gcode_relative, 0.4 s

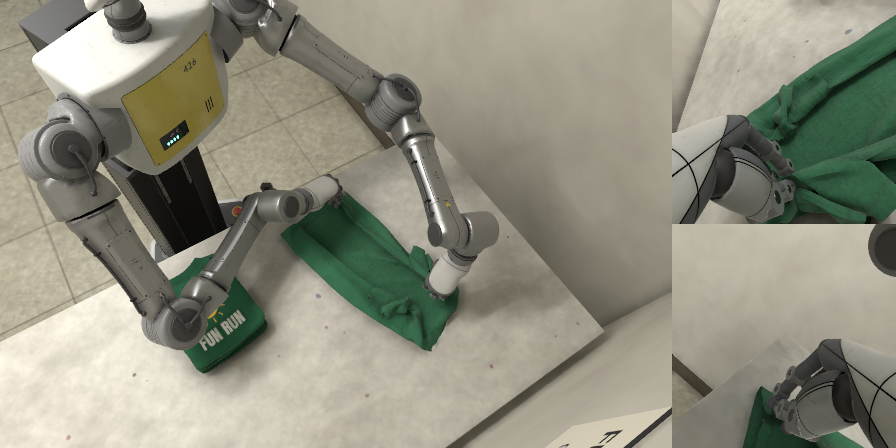R 373 183 36, 8 30 -95, 23 92 31, 0, tips 20 59 129, 28 63 137, 5 46 130, -11 52 132. L 729 147 45, -1 30 -95, -4 95 30, 0, tips 19 -54 130, 27 -64 137, 5 -56 135, -12 -53 131. Base. Camera 748 -371 1165, -25 39 -89, 81 58 3

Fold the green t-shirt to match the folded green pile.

T1 G91 G1 X-0.1 Y-1.3 Z-0.3 A0.1 B0.0 C0.0 S0.0
T2 G91 G1 X0.1 Y-0.5 Z-0.4 A0.2 B0.0 C0.0 S0.0
T2 M100 (ring) 0.0 0.9 0.0
